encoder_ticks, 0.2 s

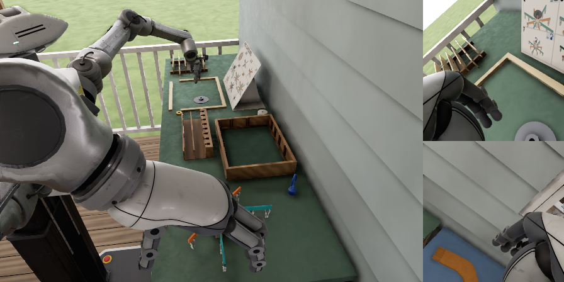R joints 6 97 43 112 99 -99 28, 443 -530 547, 0 0 -100, 100 0 0, 104, tips 9 -10 133, 25 112 135, 7 113 135, -11 113 131. L joints 80 93 -120 59 -90 45 -108, 492 828 156, -1 -1 -100, -16 -99 2, 44, tips 14 -21 134, 26 -80 136, 7 -80 136, -11 -43 71. Torso joints 771. Base. Camera 451 -729 852, 6 80 -59, 99 -10 -4
2111,3148,2542,3325,3174,925,2370,104,9,-10,133,25,112,135,7,113,135,-11,113,131,2954,3111,687,2717,1019,2562,819,44,14,-21,134,26,-80,136,7,-80,136,-11,-43,71,771,0,0,2048

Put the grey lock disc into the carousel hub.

2110,3148,2541,3324,3173,925,2370,104,9,-10,133,25,112,135,7,113,135,-11,113,131,2841,3074,704,2650,1103,2440,728,44,13,-20,134,26,-80,136,7,-80,136,-11,-43,71,771,0,0,2048
